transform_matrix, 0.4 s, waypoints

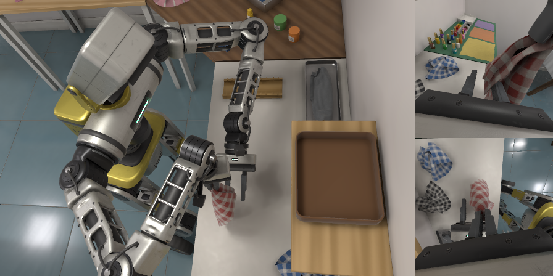R 337 -110 311, 0 0 -100, -90 -45 0, 8. L 382 -93 206, 22 -87 -44, -97 -24 0, 32. Base. Camera 592 -376 1222, -30 38 -88, 92 34 -17
right matrix: 0.445 -0.895 -0.001 0.337 -0.895 -0.445 0.003 -0.110 -0.003 0.000 -1.000 0.311; gripper: 0.008
left matrix: 0.104 -0.970 0.219 0.382 -0.428 -0.243 -0.871 -0.093 0.898 -0.003 -0.440 0.206; gripper: 0.032
base: 0.000 0.000 0.000

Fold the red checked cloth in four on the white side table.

right gripper: 0.004
left matrix: 0.105 -0.970 0.221 0.383 -0.427 -0.245 -0.870 -0.095 0.898 -0.003 -0.440 0.206
